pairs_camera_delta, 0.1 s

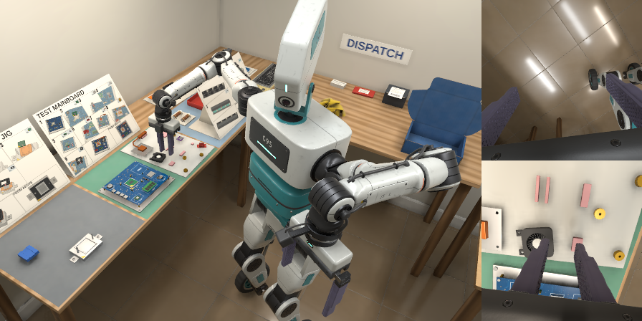R -326 -45 1708, -5 77 63, 88 33 -33, 38. L 142 265 835, -5 77 64, -54 -56 63, 128. Base. Camera 1146, 5 -77 -64

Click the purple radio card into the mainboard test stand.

R: position x=+11 y=-32 z=+41 rotation rx=+0.2 ry=+0.1 rz=+0.0 | L: rotation rx=-0.1 ry=+0.0 rz=+0.0 | base forward=+0 left=+0 turn_left=+0.0
